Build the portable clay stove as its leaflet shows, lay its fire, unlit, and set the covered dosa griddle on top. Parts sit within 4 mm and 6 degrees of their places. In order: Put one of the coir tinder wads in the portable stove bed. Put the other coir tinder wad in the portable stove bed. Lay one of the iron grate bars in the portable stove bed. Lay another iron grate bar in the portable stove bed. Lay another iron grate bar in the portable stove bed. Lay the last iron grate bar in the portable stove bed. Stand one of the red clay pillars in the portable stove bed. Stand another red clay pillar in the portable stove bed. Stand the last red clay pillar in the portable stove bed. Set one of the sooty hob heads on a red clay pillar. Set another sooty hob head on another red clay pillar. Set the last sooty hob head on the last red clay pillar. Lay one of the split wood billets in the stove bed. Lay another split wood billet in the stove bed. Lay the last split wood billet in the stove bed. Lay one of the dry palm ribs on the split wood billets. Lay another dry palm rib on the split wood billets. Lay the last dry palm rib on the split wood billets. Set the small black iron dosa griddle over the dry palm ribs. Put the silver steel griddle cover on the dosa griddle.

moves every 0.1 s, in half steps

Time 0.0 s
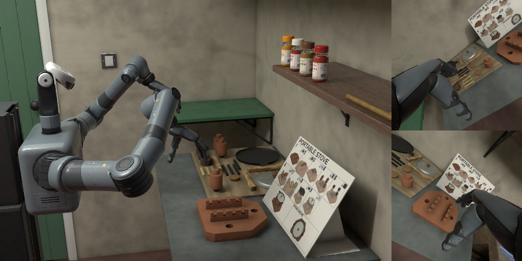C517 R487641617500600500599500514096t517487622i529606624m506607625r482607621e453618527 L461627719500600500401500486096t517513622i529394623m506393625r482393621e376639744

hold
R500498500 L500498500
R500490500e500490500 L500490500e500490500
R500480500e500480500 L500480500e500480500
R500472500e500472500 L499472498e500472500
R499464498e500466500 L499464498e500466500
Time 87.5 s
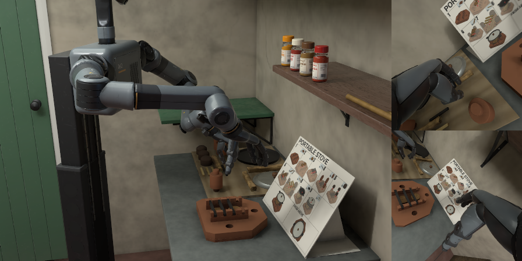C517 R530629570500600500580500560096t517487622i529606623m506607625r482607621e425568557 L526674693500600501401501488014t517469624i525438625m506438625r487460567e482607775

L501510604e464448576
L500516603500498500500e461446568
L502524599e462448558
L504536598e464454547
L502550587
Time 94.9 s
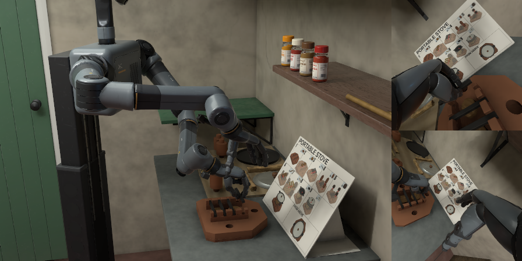C517 R530629570500600500580500560096t517487622i529606623m506607625r482607621e425568557 L533682624527596505405528486005t517464623i524443624m506443625r486458557e482618706

L502524492
L501516502
L499508503
hold
hold
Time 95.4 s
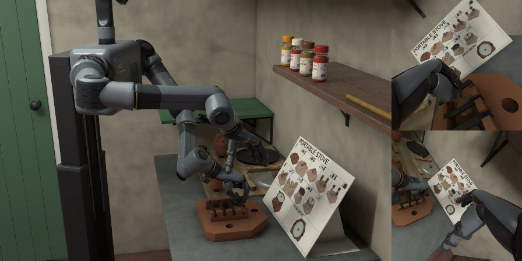C517 R531629570500600500580500560096t517487622i529606623m506607625r482607621e425568557 L533685624527596504405528486005t517464623i524443624m506443625r486458557e480618703

hold
hold
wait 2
L500500500502502499500
L502506499503504498500e503494493
L503508498504504500500e503490491
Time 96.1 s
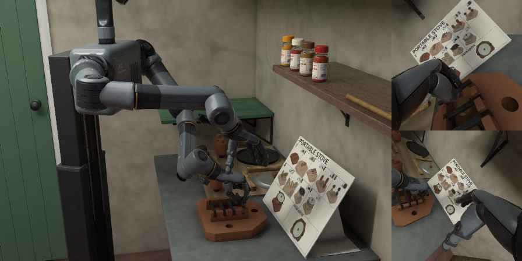C517 R530629570500600500580500560096t517487622i529606623m506607625r482607621e425568557 L533686624528596505405529489005t517464623i524443624m506443625r486458557e480618703

L502508499e505492492
L497506499e506494494
L496504500e505494497
L496500500e506492498
L496500500t503486495m500508496r500499500e508494497
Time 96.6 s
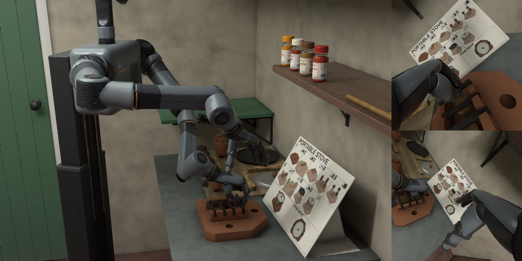C517 R530629570500600500580500560096t517487622i529606623m506607625r482607621e425568557 L533687623528596506405528489005t517464623i524443624m506443625r486458557e482616702

L496502500499500503500e507496500
L499504498498500511500e508496502
L502504499498500518500
L503506501496500524500
L504508500497500525500
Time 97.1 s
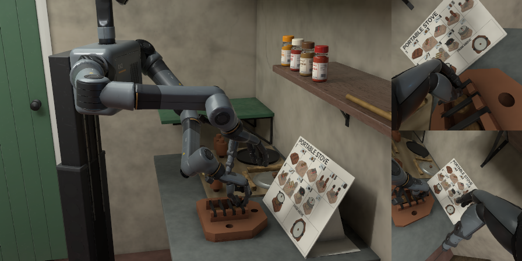C517 R531629570500600500580500560096t517487622i529606623m506607625r482607621e425568557 L533689624514599504402514489005t517464623i524443624m506443625r486457557e484615703

L504510500498500523500
L504508500498500518500
L503506501497500514500
L503506501498500508500
L501504502
